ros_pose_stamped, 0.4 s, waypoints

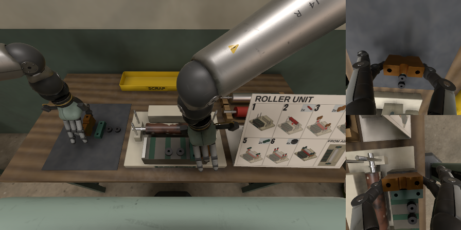R 321 -107 102, -1 -27 -96, -100 0 0, 72, tips 0 -47 145, 23 78 145, 0 43 147, -23 78 145. L 442 373 38, -1 0 -100, 100 0 -1, 72, tips 0 47 145, 23 -84 143, 0 -44 147, -23 -78 145. Base. Head 0 55. Camera 127 3 558, 57 0 -82, 0 -100 0
right_pose: {position: {x: 0.3215, y: -0.1071, z: 0.1024}, orientation: {x: 0.699, y: -0.702, z: 0.093, w: 0.096}}
right_gripper: {position: 0.0725}
right_thumb: {thumb_x: 0.0000, thumb_y: -0.0473, thumb_z: 0.1453}
right_index: {index_x: 0.0230, index_y: 0.0779, index_z: 0.1452}
right_middle: {middle_x: 0.0000, middle_y: 0.0429, middle_z: 0.1466}
right_ring: {ring_x: -0.0230, ring_y: 0.0782, ring_z: 0.1447}
left_pose: {position: {x: 0.4425, y: 0.3729, z: 0.0384}, orientation: {x: -0.708, y: -0.706, z: 0.000, w: 0.003}}
left_gripper: {position: 0.0725}
left_thumb: {thumb_x: 0.0000, thumb_y: 0.0466, thumb_z: 0.1449}
left_index: {index_x: 0.0230, index_y: -0.0835, index_z: 0.1434}
left_middle: {middle_x: 0.0000, middle_y: -0.0436, middle_z: 0.1465}
left_ring: {ring_x: -0.0230, ring_y: -0.0777, ring_z: 0.1451}
base: {forward: 0.0000, left: 0.0000, turn_left: 0.000}
head: {pan: 0.000, tilt: 0.959}

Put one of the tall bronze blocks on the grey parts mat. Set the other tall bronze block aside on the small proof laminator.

right_pose: {position: {x: 0.3220, y: -0.1078, z: 0.1039}, orientation: {x: 0.699, y: -0.702, z: 0.093, w: 0.096}}
right_gripper: {position: 0.0576}
right_thumb: {thumb_x: 0.0000, thumb_y: -0.0036, thumb_z: 0.1331}
right_index: {index_x: 0.0230, index_y: 0.0782, index_z: 0.1451}
right_middle: {middle_x: 0.0000, middle_y: -0.0179, middle_z: 0.1182}
right_ring: {ring_x: -0.0230, ring_y: 0.0787, ring_z: 0.1446}
left_pose: {position: {x: 0.4423, y: 0.3726, z: 0.0137}, orientation: {x: -0.708, y: -0.706, z: -0.002, w: 0.002}}
left_gripper: {position: 0.0580}
left_thumb: {thumb_x: 0.0000, thumb_y: 0.0018, thumb_z: 0.1319}
left_index: {index_x: 0.0230, index_y: -0.0885, index_z: 0.1398}
left_middle: {middle_x: 0.0000, middle_y: 0.0174, middle_z: 0.1186}
left_ring: {ring_x: -0.0230, ring_y: -0.0785, ring_z: 0.1450}
base: {forward: 0.0000, left: 0.0001, turn_left: 0.000}
